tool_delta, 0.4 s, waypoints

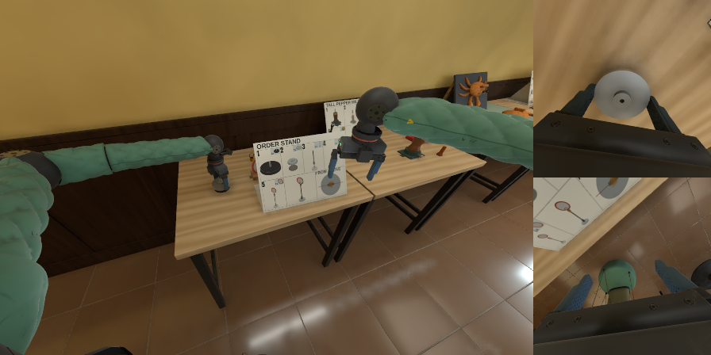R 262 352 434, 0 100 0, 100 0 -10, 110. L -227 585 664, 0 100 0, 66 0 -75, 88. Camera 619, 0 64 77, 100 0 0

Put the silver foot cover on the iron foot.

R500500500500500500500 L500500516500500500490
